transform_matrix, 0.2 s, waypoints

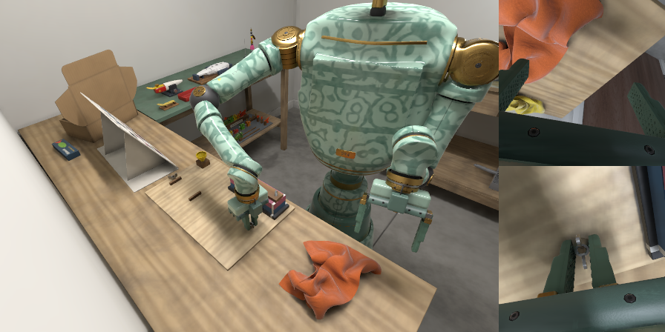R 437 -196 21, -1 0 -100, -91 41 1, 17. L 419 156 143, 42 0 -91, 0 100 0, 110. Base. Camera 891 101 677, -66 -41 -62, -48 87 -7
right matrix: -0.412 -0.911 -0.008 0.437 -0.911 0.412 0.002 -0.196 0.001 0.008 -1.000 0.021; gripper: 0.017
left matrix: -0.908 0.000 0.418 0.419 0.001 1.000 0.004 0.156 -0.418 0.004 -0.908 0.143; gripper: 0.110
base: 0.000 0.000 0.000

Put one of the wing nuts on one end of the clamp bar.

right matrix: -0.354 -0.935 -0.008 0.435 -0.935 0.354 0.002 -0.195 0.001 0.008 -1.000 0.041; gripper: 0.000
left matrix: -0.908 0.000 0.418 0.419 0.001 1.000 0.004 0.156 -0.418 0.005 -0.908 0.143
